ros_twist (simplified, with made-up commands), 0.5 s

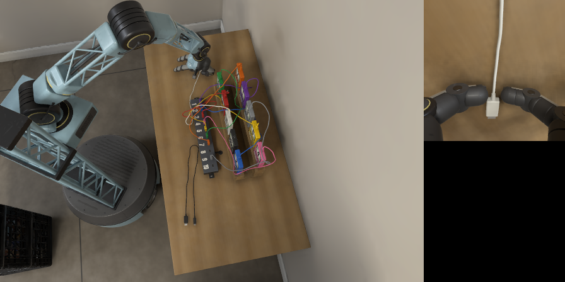R 638 -391 4, 12 7 -99, -12 99 6, 15, tips 0 -20 157, 30 124 157, 0 18 160, -30 125 157. Base. Camera -185 -818 1420, 32 14 -94, 39 -92 0

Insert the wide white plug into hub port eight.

twist: {linear: {x: 0.000, y: 0.000, z: 0.000}, angular: {x: 0.00, y: 0.00, z: 0.00}}
gripper: {position: 0.000}
thumb: {thumb_x: 0.000, thumb_y: 0.014, thumb_z: -0.002}
index: {index_x: 0.000, index_y: 0.000, index_z: 0.000}
middle: {middle_x: 0.000, middle_y: -0.017, middle_z: 0.000}
ring: {ring_x: 0.000, ring_y: 0.000, ring_z: 0.000}
cmd_vel: {linear: {x: 0.000, y: 0.000}, angular: {z: 0.000}}
